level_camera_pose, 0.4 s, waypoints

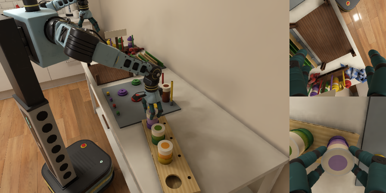R 9 588 743, 0 100 0, -42 0 91, 39, tips 19 -27 130, 19 28 131, -19 29 131, -19 -28 131. L -409 360 1415, 0 100 5, -100 0 8, 112, tips 19 66 131, 19 -66 131, -19 -66 131, -19 66 131. Base. Camera 707, -3 55 83, 100 5 0
R502647436500600500458500591039t500500500i500500500m500500500r500500500 L398590604500600505400500508112t500500500i500500500m500500500r500500500 B500500500

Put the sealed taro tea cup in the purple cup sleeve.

R502650436500600500458500591024t500503499i500493499m501493498r501506499
